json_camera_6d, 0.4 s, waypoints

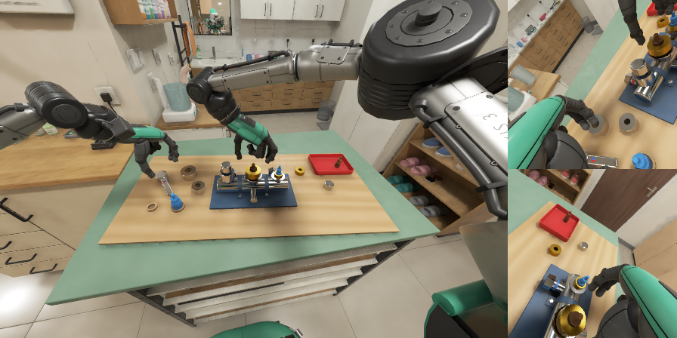R 0 -36 495, -1 74 67, 100 6 -5, 68, tips 15 5 124, 24 88 125, 7 88 125, -10 41 66, -21 39 60. L -247 -12 456, -1 74 67, -41 60 -68, 58, tips 15 -10 124, 24 -83 125, 6 -83 125, -10 -41 66, -21 -39 60. Base. Head -11 36. Camera 1333, 2 -75 -67
{"right": {"position": [0.000, -0.036, 0.495], "rotation": [0.082, -0.671, 0.737, 0.997, 0.064, -0.053], "gripper": 0.068, "thumb": [0.015, 0.005, 0.124], "index": [0.024, 0.088, 0.125], "middle": [0.007, 0.088, 0.125], "ring": [-0.010, 0.041, 0.066], "little": [-0.021, 0.039, 0.060]}, "left": {"position": [-0.247, -0.012, 0.456], "rotation": [0.910, 0.286, -0.299, -0.414, 0.603, -0.682], "gripper": 0.058, "thumb": [0.015, -0.010, 0.124], "index": [0.024, -0.083, 0.125], "middle": [0.006, -0.083, 0.125], "ring": [-0.010, -0.041, 0.066], "little": [-0.021, -0.039, 0.060]}, "base": [0.000, 0.000, 0.000], "head": [-0.197, 0.635]}

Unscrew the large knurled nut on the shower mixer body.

{"right": {"position": [-0.001, -0.015, 0.513], "rotation": [0.079, -0.671, 0.737, 0.997, 0.063, -0.050], "gripper": 0.050, "thumb": [0.015, 0.017, 0.124], "index": [0.024, 0.077, 0.125], "middle": [0.007, 0.077, 0.125], "ring": [-0.010, 0.041, 0.065], "little": [-0.021, 0.039, 0.059]}, "left": {"position": [-0.247, -0.012, 0.457], "rotation": [0.910, 0.286, -0.300, -0.415, 0.604, -0.680], "gripper": 0.059, "thumb": [0.015, -0.010, 0.124], "index": [0.024, -0.083, 0.125], "middle": [0.006, -0.084, 0.125], "ring": [-0.010, -0.041, 0.066], "little": [-0.021, -0.040, 0.060]}, "base": [0.000, 0.000, 0.000], "head": [-0.196, 0.635]}
